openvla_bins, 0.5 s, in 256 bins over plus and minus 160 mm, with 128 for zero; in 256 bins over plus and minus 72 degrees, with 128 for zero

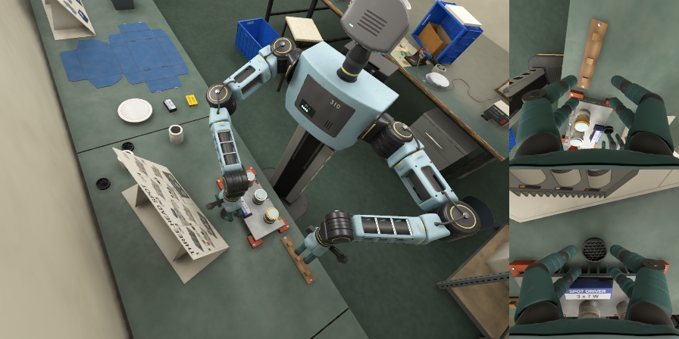R -103 152 946, -20 51 84, -50 -79 36, 43, tips 19 -30 130, 19 29 131, -19 31 131, -19 -30 131. L 174 262 825, -20 51 84, -68 54 -49, 46, tips 19 31 131, 19 -31 131, -19 -32 131, -19 31 131. Base. Camera 944, 19 -51 -84

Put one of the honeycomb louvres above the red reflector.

125 136 143 128 129 127 108 128 128 128 128 128 128 128 128 128 128 128 128 128 128 128 128 128 128 105 128 128 128 128 128 128 128 128 128 128 128 128 128 128 128
